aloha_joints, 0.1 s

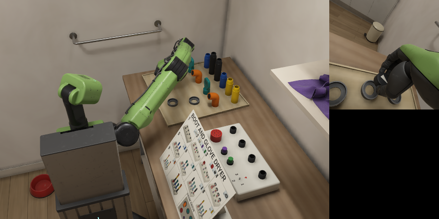R joints -38 130 59 82 75, 495 -452 117, 1 2 -100, 29 96 2, 27, tips 15 26 124, 24 68 125, 6 67 125, -10 42 57. Torso joints 484. Base. Camera -895 -79 1187, 72 -19 -67, -27 -96 -2
[-0.666, 2.275, 1.023, 1.437, 1.301, 0.28, 0.015, 0.026, 0.124, 0.024, 0.068, 0.125, 0.006, 0.067, 0.125, -0.010, 0.042, 0.057, 0.484, 0.000, 0.000, 0.000]

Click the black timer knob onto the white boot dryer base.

[-0.634, 2.324, 1.103, 1.477, 1.250, 0.13, 0.016, 0.038, 0.121, 0.022, 0.062, 0.123, 0.006, 0.062, 0.123, -0.010, 0.042, 0.056, 0.484, 0.000, 0.000, 0.000]
